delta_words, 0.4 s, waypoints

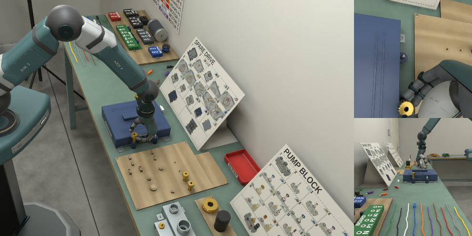R -27 1037 1036, -58 80 18, 76 60 -24, 24, tips 15 25 124, 24 66 125, 6 63 124. Base. Camera 1109, 8 67 74, 99 -12 0

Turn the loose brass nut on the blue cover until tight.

R left 5 down 8 away 1 tipaway 0 open 1t500500500i500502501m500499499 B500500500
